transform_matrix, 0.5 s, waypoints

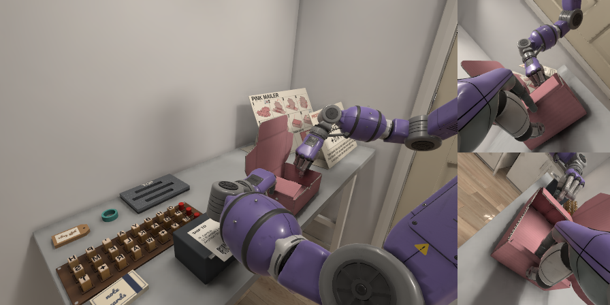R 494 -125 45, 17 1 -99, -1 100 1, 0, tips 15 40 122, 16 59 123, 7 45 63, -10 44 55. L 483 114 70, 16 -59 -79, -4 80 -60, 11, tips 15 -28 124, 16 -63 125, 6 -43 74, -10 -40 66. Base. Camera 177 614 449, 62 -68 -39, -73 -68 1
right matrix: -0.985 -0.009 0.172 0.494 -0.007 1.000 0.009 -0.125 -0.172 0.008 -0.985 0.045; gripper: 0.000; thumb: 0.015 0.040 0.122; index: 0.016 0.059 0.123; middle: 0.007 0.045 0.063; ring: -0.010 0.044 0.055
left matrix: -0.986 -0.037 0.163 0.483 -0.128 0.797 -0.590 0.114 -0.108 -0.602 -0.791 0.070; gripper: 0.011; thumb: 0.015 -0.028 0.124; index: 0.016 -0.063 0.125; middle: 0.006 -0.043 0.074; ring: -0.010 -0.040 0.066
base: 0.000 0.000 0.000

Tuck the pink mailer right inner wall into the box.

right matrix: -0.985 -0.001 0.170 0.494 -0.002 1.000 -0.005 -0.125 -0.170 -0.005 -0.985 0.045; thumb: 0.022 0.074 0.103; index: 0.021 0.031 0.109; middle: 0.007 0.045 0.062
left matrix: -0.990 -0.033 0.139 0.484 -0.094 0.883 -0.459 0.086 -0.107 -0.468 -0.877 0.074; gripper: 0.015; thumb: 0.015 -0.027 0.125; index: 0.014 -0.073 0.127
